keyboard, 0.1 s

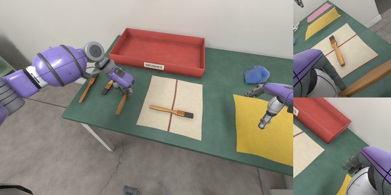R 357 365 211, 0 100 0, 12 0 99, 96, tips 15 -12 123, 21 106 124, 4 106 125, -13 107 122. L -98 480 355, 0 100 -1, -97 0 24, 5, tips 15 -33 124, 15 -61 125, 7 -45 63, -10 -42 56. Base. Head 15 55. Camera 548, 0 82 57, 100 0 0

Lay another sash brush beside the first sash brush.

L> d9 r3 s1 q4 x5
